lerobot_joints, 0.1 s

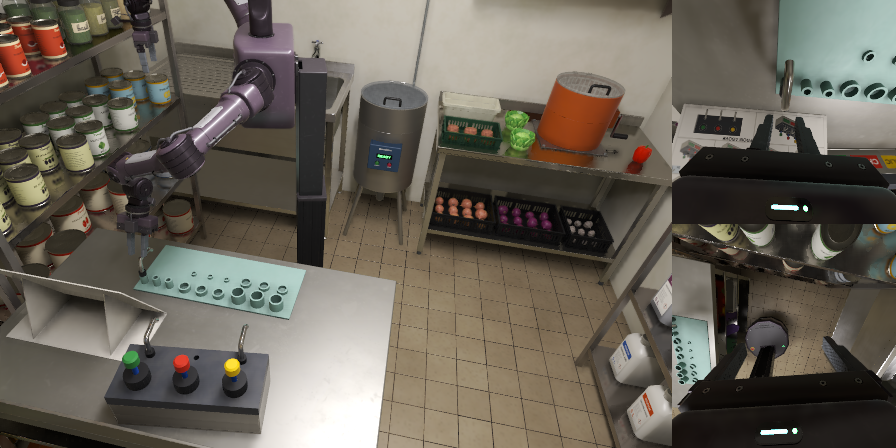R joints -34 143 46 99 -79 40 140, 484 -241 504, 0 0 -100, 0 -100 0, 110. L joints 67 56 -97 93 -72 -36 22, 450 386 134, 11 38 -92, -96 27 0, 31. Torso joints 900. Base. Camera -27 1449 1109, -10 -77 -63, -99 9 6
{"right_j1.pos": -34.4, "right_j2.pos": 143.5, "right_j3.pos": 46.4, "right_j4.pos": 99.4, "right_j5.pos": -79.2, "right_j6.pos": 40.3, "right_j7.pos": 139.8, "right_grip.pos": 100, "left_j1.pos": 67.0, "left_j2.pos": 56.5, "left_j3.pos": -97.4, "left_j4.pos": 92.6, "left_j5.pos": -72.4, "left_j6.pos": -35.8, "left_j7.pos": 22.0, "left_grip.pos": 28, "t1.pos": 899.9, "forward.pos": 0.0, "left.pos": 0.0, "turn_left.pos": 0.0}

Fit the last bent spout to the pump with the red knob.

{"right_j1.pos": -34.4, "right_j2.pos": 143.5, "right_j3.pos": 46.4, "right_j4.pos": 99.4, "right_j5.pos": -79.2, "right_j6.pos": 40.3, "right_j7.pos": 139.8, "right_grip.pos": 100, "left_j1.pos": 65.4, "left_j2.pos": 55.7, "left_j3.pos": -98.0, "left_j4.pos": 90.3, "left_j5.pos": -69.3, "left_j6.pos": -35.6, "left_j7.pos": 19.9, "left_grip.pos": 28, "t1.pos": 899.8, "forward.pos": 0.1, "left.pos": 0.2, "turn_left.pos": 0.0}
